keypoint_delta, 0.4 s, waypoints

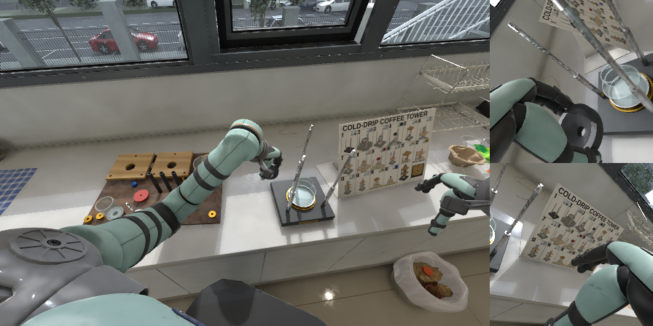R 352 338 186, 0 100 0, 38 0 93, 81, tips 13 -10 103, 18 89 104, 3 90 105. L 68 448 377, 0 100 0, -71 0 -71, 51, tips 14 -7 105, 18 -71 105, 3 -71 105. Base. Head 22 45. Camera 1455, -1 74 68, 100 2 0

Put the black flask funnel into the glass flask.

R500500500 L560501510498500530503500469t501476496i500515498m501509499 B500500500
